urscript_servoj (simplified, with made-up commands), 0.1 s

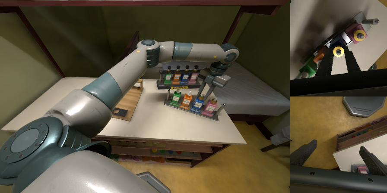R joints 118 58 -92 127 -65 98 -109, 438 -284 258, 0 0 -100, 0 100 0, 128. L joints 97 10 -93 74 -83 90 44, 677 -6 132, 0 0 -100, -33 -94 0, 31. Torso joints 684. Base. Head 34 44. Camera 124 44 552, 59 40 -70, 56 -83 0
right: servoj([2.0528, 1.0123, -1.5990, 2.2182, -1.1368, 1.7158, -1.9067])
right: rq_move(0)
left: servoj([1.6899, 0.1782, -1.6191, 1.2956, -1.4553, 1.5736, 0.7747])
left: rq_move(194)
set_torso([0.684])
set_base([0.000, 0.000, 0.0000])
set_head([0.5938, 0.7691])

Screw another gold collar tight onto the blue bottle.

left: servoj([1.6752, 0.1796, -1.5975, 1.2954, -1.4736, 1.5883, 0.1197])
left: rq_move(216)
set_base([0.000, 0.000, -0.0003])
